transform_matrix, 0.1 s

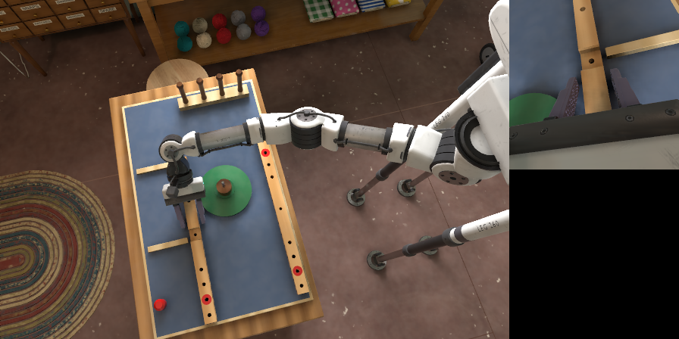R 889 -52 29, 0 78 -63, 100 1 0, 48. Base. Camera 756 177 1062, -7 -31 -95, -97 22 0
matrix: -0.003 1.000 -0.005 0.889 0.627 0.006 0.779 -0.052 0.779 0.000 -0.627 0.029; gripper: 0.048
base: 0.000 0.000 0.000

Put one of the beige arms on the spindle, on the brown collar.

matrix: -0.005 1.000 -0.003 0.889 0.604 0.006 0.797 -0.053 0.797 0.002 -0.604 0.028; gripper: 0.008
